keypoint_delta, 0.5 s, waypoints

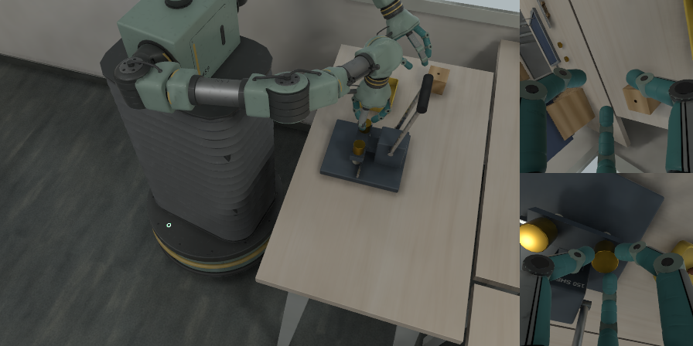R 243 1057 906, -4 100 0, 47 2 88, 30, tips 0 -23 146, 21 7 146, -18 15 146. L 407 996 1072, 52 71 -47, -76 64 11, 50, tips 0 33 146, 28 -17 146, -29 -16 146. Base. Camera 1163, -4 82 57, 100 5 0

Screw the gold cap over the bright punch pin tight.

R463450478532504454555491546t500475500i521517500m477509500 L500500500496502500503497499t500500500i500500500m500500500 B500500500
